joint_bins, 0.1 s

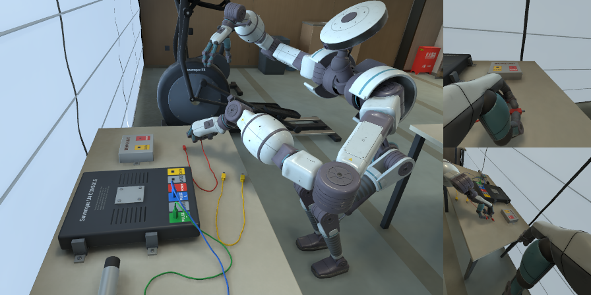R joints 126 82 -57 118 -80 81 -171, 603 -382 289, 0 0 -100, 87 50 0, 119, tips 21 -14 152, 30 130 154, 6 130 154. L joints 104 42 -71 117 45 -61 91, 753 -32 41, 3 -57 -82, -100 -5 0, 0, tips 24 -42 133, 27 -70 135, 9 -55 79. Torso joints 270. Base. Camera 947 1106 635, -22 -85 -48, -97 22 5

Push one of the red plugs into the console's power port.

128 128 128 128 128 128 128 255 128 128 128 128 128 128 128 128 128 133 129 125 128 130 127 124 0 128 127 127 128 128 128 128 128 128 128 128 128 128
